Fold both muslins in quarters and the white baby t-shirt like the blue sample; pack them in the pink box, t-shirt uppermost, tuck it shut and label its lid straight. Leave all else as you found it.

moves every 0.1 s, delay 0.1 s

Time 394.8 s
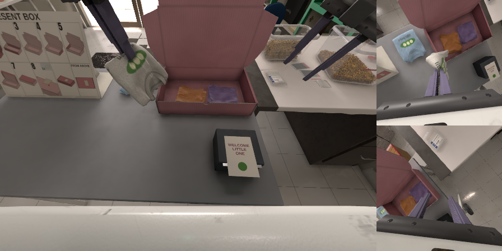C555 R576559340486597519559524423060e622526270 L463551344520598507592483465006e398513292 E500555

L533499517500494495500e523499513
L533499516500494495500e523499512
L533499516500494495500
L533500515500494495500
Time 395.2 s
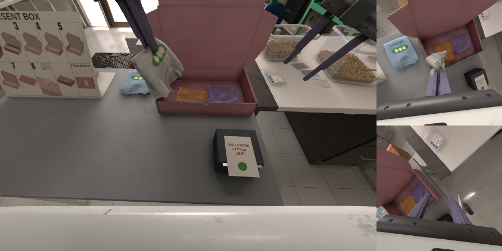C555 R576559340486597519559524423060e622526270 L478550351526596508594477474006e409512298 E500555

L533500514500494496500
L534499513500494496500
L534499512499494495500
L533500511500495495500
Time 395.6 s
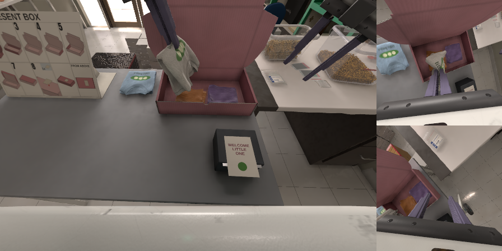C555 R576560340486597519559524423060e622526270 L493550357532594509594470482006e421512302 E500555

L533500509500495495500
L533501507500496496500
L532502505500498496500
L530504505500499496500
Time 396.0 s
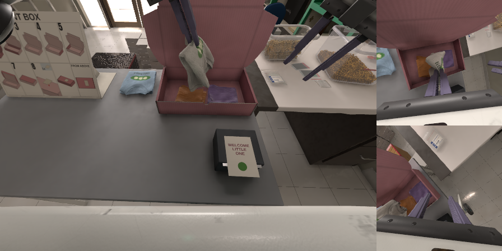C555 R576560340486597519559524423060e622526270 L507551360537592511593464487006e431513303 E500555

L527506504499499496500
L525507503499499497500
L523507502500499497500
L520506502500499497500
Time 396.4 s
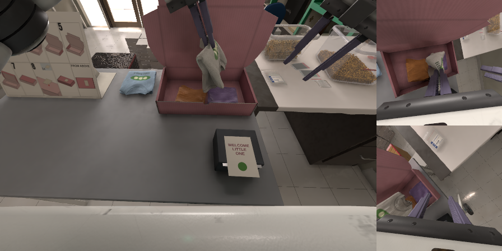C555 R576560340486597519559524423060e622526270 L519554361541591510591460489006e440515304 E500555

L517506502
L515505501500500498500
L513504501
L510503501500499498500
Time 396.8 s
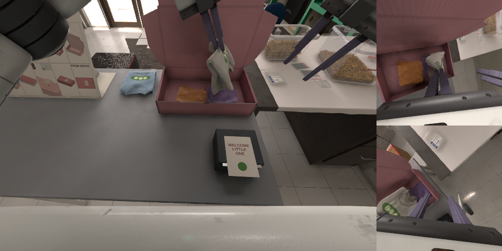C555 R576560340486597519559524423060e622526270 L525556362543590509590458489006e445516304 E500555

L508503500
L506502500
L503501500500500499500
hold
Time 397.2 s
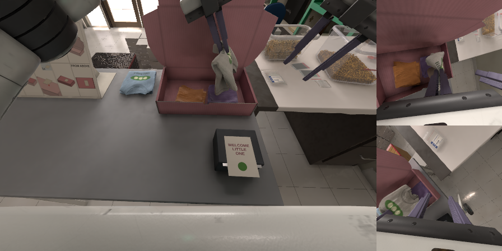C555 R576560340486597519559524423060e622526270 L528557362545589510589456489006e447517304 E500555

L500500500
hold
hold
hold
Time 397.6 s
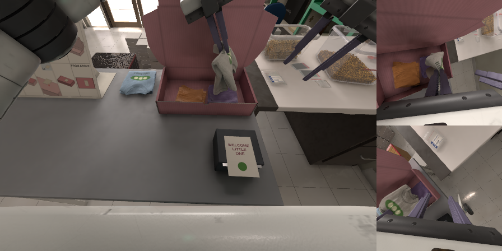C555 R576560340486597519559524423060e622526270 L528557362545589510589456489006e446517304 E500555

hold
hold
hold
hold
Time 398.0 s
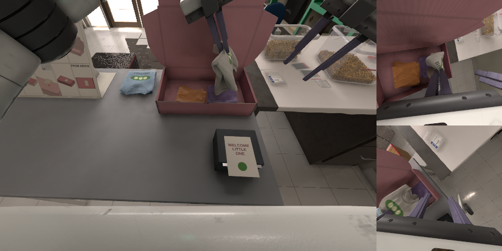C555 R576560340486597519559524423060e622526270 L528557362545589510589456489006e447517304 E500555

hold
hold
hold
hold
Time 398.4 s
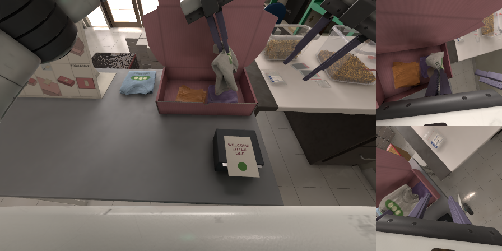C555 R576560340486597519559524423060e622526270 L528557362545589510589456489006e447517304 E500555

hold
hold
hold
hold
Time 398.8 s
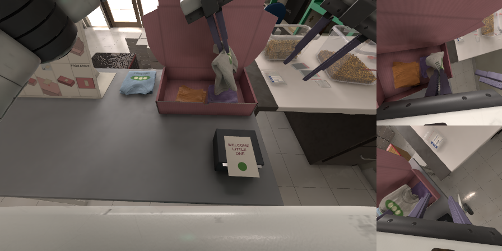C555 R576560340486597519559524423060e622526270 L528557362545589510589456489006e447517304 E500555

hold
hold
hold
hold
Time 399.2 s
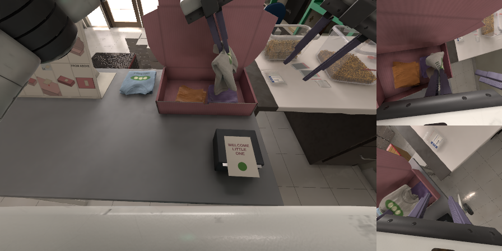C555 R576560340486597519559524423060e622526270 L528557362545589510589456489006e447517304 E500555

L501500500
L503501500
L506502500500500499500
L508503500500500498500
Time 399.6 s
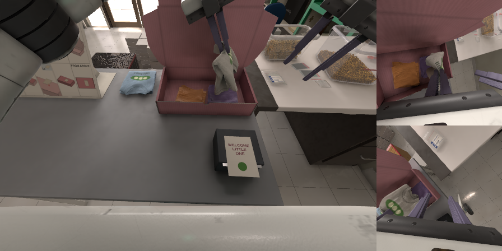C555 R576560340486597519559524423060e622526270 L529558362545589510589456489006e448518304 E500555

L509504500500500498500
L511505500500500498500
L512507500501500497500
L512510500501500496500
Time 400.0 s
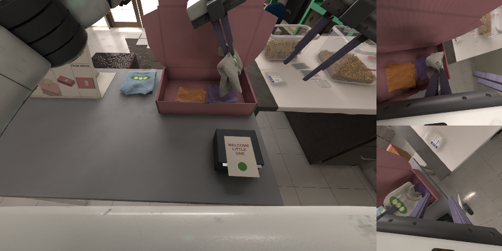C555 R576560340486597519559524423060e622526270 L534560362548587510587453489006e449520304 E500555

L511513500500500496500
L509514501500501497500
L506515501500501497500
L503514502499500497500
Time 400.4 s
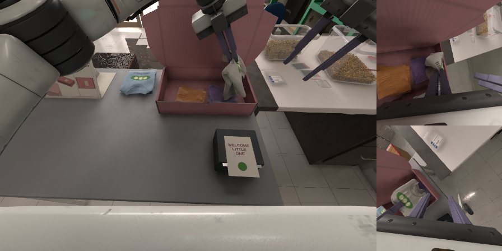C555 R576560340486597519559524423060e622526270 L538566362553585509585449488006e449524305 E500555

L495512502499500497500
L488510501499500497500
L483508501499500497500
L482508501499501497500
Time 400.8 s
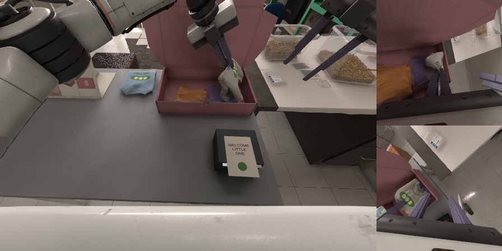C555 R576559340486597519559524423060e622526270 L534571362556582508583445489006e442529306 E500555

L483508501499501497500
L484508501498500497500
L484507501498500498500
L484508501499501498500
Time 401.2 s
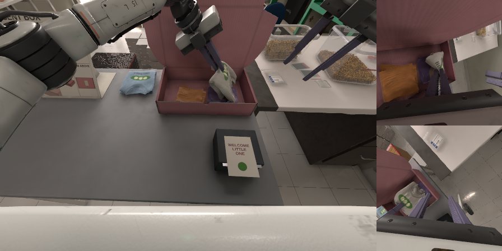C555 R576560340486597519559524423060e622526270 L526574363559580506580441489006e434533307 E500555

L484509501499500498500
L485509501499500498500
L486509501499500498500
L486510501499500498500
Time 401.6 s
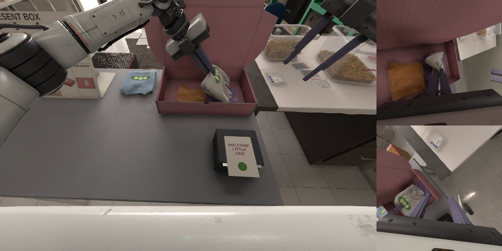C555 R576560340486597519559524423060e622526270 L520578364562579505579439489006e427536306 E500555

L486511500499500498500
L487512500499500498500
L487512501499501498500
L488513501499501498500
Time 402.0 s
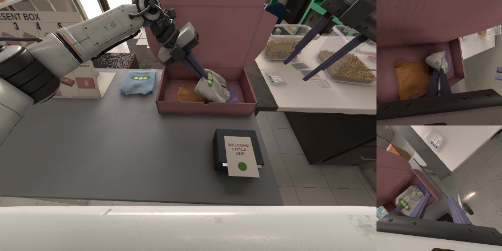C555 R576560340486597519559524423060e622526270 L514584364564577504577437490006e422541305 E500555

L488513501499500498500
L490513500499500498500
L491512500
L493511500499500499500
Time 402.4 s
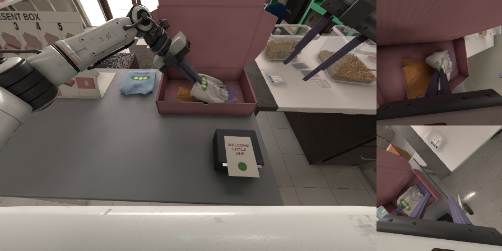C555 R576560340486597519559524423060e622526270 L509589364566575502575435490006e418545304 E500555

L495508500499500499500
L496506500
L497505501500500499500
L498503500
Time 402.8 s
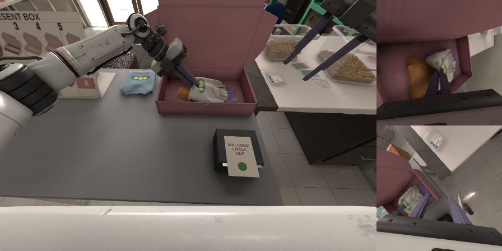C555 R576560340486597519559524423060e622526270 L507593364567574502574434491006e417547303 E500555

L499501500
hold
hold
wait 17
L499502500
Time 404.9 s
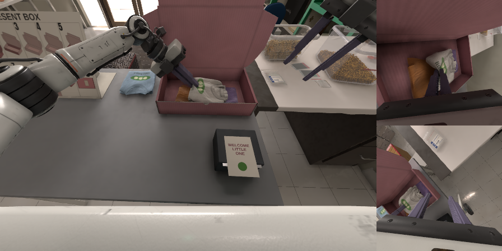C555 R576560340486597519559524423060e622526270 L507593364567574502574434491006e416547303 E500555

L499504500499500502500
L498506500499499503500
L498508500500499504500
L498509500500500504500
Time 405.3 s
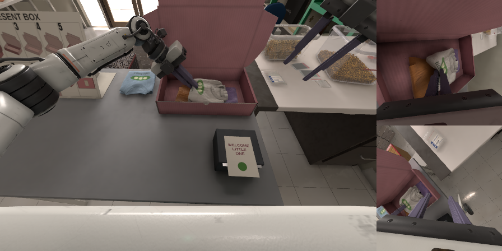C555 R576560340486597519559524423060e622526270 L506595364564577502577437492006e417547303 E500555

L498508500500500504500
L498507500500499504500
L499505499
L500503499500500501500
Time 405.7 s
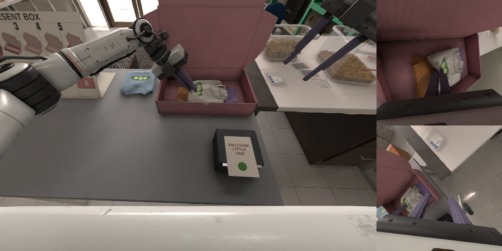C555 R576560340486597519559524423060e622526270 L506598364560580502580441492006e418546304 E500555

L500501500
hold
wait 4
L500500500500500500512
hold
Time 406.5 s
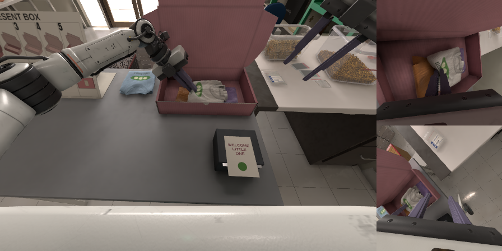C555 R576560340486597519559524423060e622526270 L506599364559581502580441492006e419546304 E500555

hold
hold
hold
hold
L500500500500500500504
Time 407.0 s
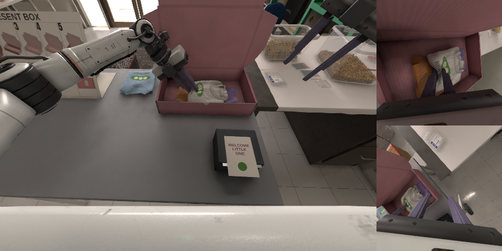C555 R576560340486597519559524423060e622526270 L506599364559581502580441492018e419546304 E500555

L500499500
L499498500
L498496500500500501500
L497494500501500503500
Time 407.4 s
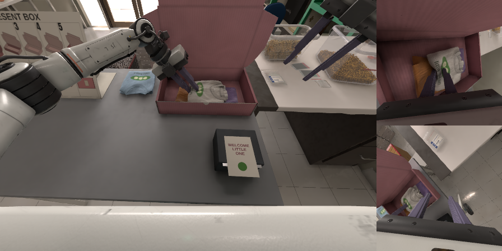C555 R576560340486597519559524423060e622526270 L505598364559581502581441492022e418545304 E500555

L493494500501500504500
L488494501500500506500
L485495501500500507500
L486494500501500506500
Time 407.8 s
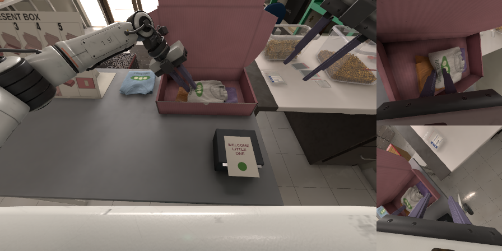C555 R576559340486597519559524423060e622526270 L502595364553585503585447492022e418541304 E500555

L485493500502499506500
L484492500502499506500
L487491500502499506500
L492491499502500506500
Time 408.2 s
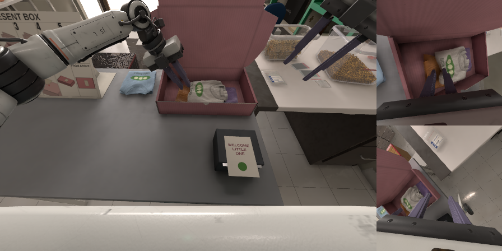C555 R576559340486597519559524423060e622526270 L495592365545589506589456491022e415537304 E500555

L496490499501500506500
L499489499501499505500
L501488498501499505500
L502487498501500505500
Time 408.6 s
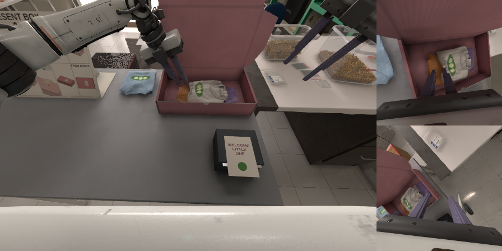C555 R576560340486597519559524423060e622526270 L493587364537592509593463491022e417532304 E500555

L502485499502500505500
L502486499502499505500
L503488498501499504500
L503490498
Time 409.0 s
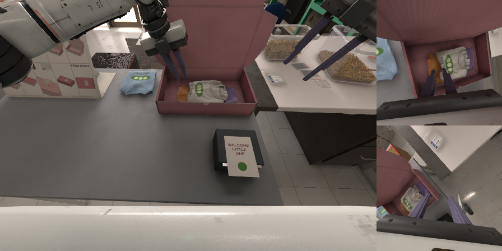C555 R576559340486597519559524423060e622526270 L494581363530595511595471491022e420527305 E500555

L502493499500500501500
L502495499500500501500
hold
hold
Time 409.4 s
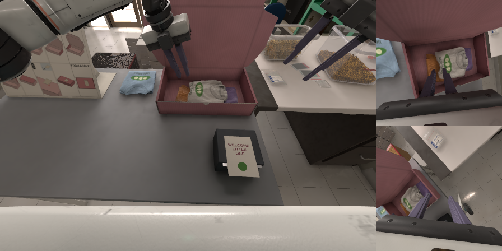C555 R576560340486597519559524423060e622526270 L495578363528595512596473491022e421525305 E500555

hold
E498492
E490469
E482443
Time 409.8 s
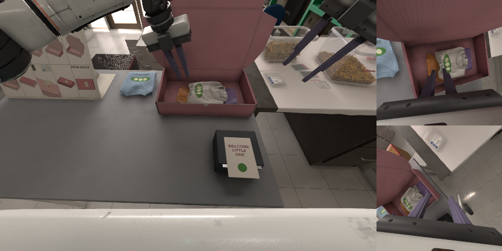C553 R575560340486597519560524423060e622527271 L494579362528595512596473492022e420526303 E499553

E477428
E480436
hold
hold
